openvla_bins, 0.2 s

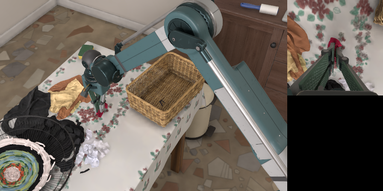R -205 57 1629, 3 68 74, 83 39 -39, 3. Camera 1251, -3 -68 -73

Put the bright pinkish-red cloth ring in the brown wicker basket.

128 118 117 128 128 128 9
